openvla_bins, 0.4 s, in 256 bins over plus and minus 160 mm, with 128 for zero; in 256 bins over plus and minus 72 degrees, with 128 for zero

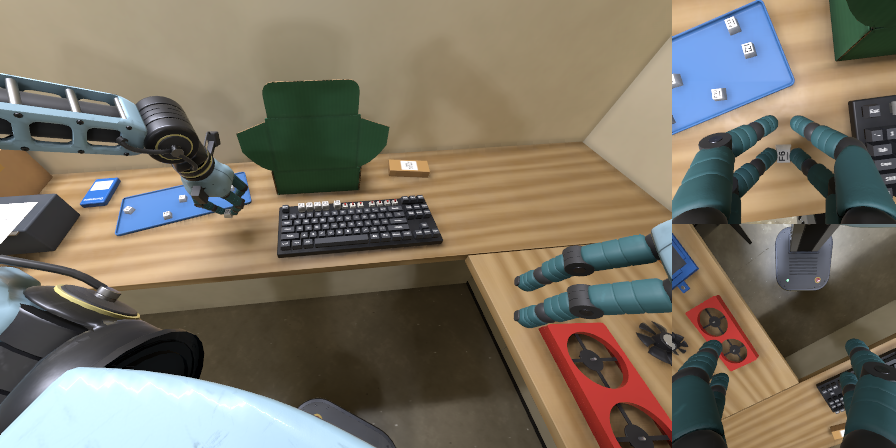R 235 87 214, 0 64 77, -91 -32 27, 112, tips 19 -66 131, 19 66 131, -19 66 131, -19 -66 131. L -234 -47 561, 0 37 93, 100 4 -2, 10, tips 19 13 131, 19 -13 131, -19 -14 131, -19 14 131. Base. Camera 1475, 0 -64 -77

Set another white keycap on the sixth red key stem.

128 128 128 128 128 128 255 128 128 128 128 128 128 128 128 128 128 128 128 213 121 134 128 164 171 23 128 128 128 128 128 128 128 129 128 128 128 127 128 128 128
